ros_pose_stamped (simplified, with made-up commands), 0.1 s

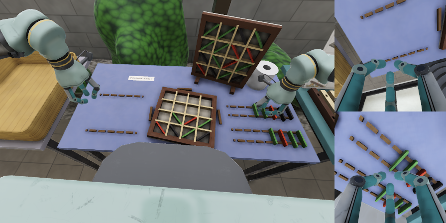R 476 -400 71, 0 1 -100, 17 -99 -1, 21, tips 0 -18 146, 16 9 147, -16 9 146. L 414 327 176, 0 0 -100, 21 -98 0, 21, tips 0 18 147, 17 -9 147, -16 -9 147. Base. Camera 95 5 600, 54 4 -84, 7 -100 0
right_pose: {position: {x: 0.4758, y: -0.3998, z: 0.0707}, orientation: {x: -0.997, y: -0.083, z: 0.002, w: 0.005}}
right_gripper: {position: 0.0209}
right_thumb: {thumb_x: 0.0000, thumb_y: -0.0184, thumb_z: 0.1463}
right_index: {index_x: 0.0159, index_y: 0.0092, index_z: 0.1466}
right_middle: {middle_x: -0.0163, middle_y: 0.0090, middle_z: 0.1464}
left_pose: {position: {x: 0.4140, y: 0.3268, z: 0.1759}, orientation: {x: 0.994, y: 0.105, z: -0.002, w: 0.001}}
left_gripper: {position: 0.0209}
left_thumb: {thumb_x: 0.0000, thumb_y: 0.0181, thumb_z: 0.1470}
left_index: {index_x: 0.0167, index_y: -0.0092, index_z: 0.1472}
left_middle: {middle_x: -0.0158, middle_y: -0.0091, middle_z: 0.1465}
base: {forward: 0.0000, left: 0.0000, turn_left: 0.000}

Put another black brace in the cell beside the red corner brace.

right_pose: {position: {x: 0.4851, y: -0.4694, z: 0.0621}, orientation: {x: -0.999, y: -0.042, z: 0.003, w: 0.001}}
right_gripper: {position: 0.0210}
right_index: {index_x: 0.0154, index_y: 0.0086, index_z: 0.1464}
right_middle: {middle_x: -0.0165, middle_y: 0.0089, middle_z: 0.1464}
left_pose: {position: {x: 0.4140, y: 0.3267, z: 0.1759}, orientation: {x: 0.994, y: 0.105, z: -0.002, w: 0.001}}
left_gripper: {position: 0.0205}
left_index: {index_x: 0.0163, index_y: -0.0091, index_z: 0.1470}
left_middle: {middle_x: -0.0161, middle_y: -0.0091, middle_z: 0.1466}
